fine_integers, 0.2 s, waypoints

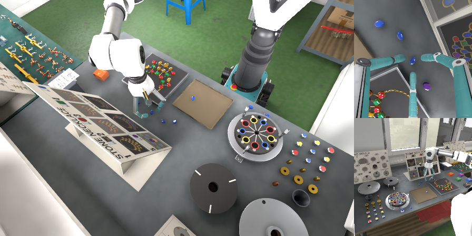R 652 -261 29, 0 0 -100, 42 -91 0, 41, tips 0 -27 200, 23 13 200, -24 14 199. Base. Camera 898 60 668, -37 -29 -88, -51 86 -7
65162,-26069,2890,30663,6833,-20,4106,0,-2659,19972,2317,1332,19966,-2378,1378,19938,0,0,0

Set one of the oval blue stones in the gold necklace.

65126,-26052,1355,30662,6837,-20,3209,0,-2084,19973,1841,1049,19967,-1969,1174,19939,-15,-13,1
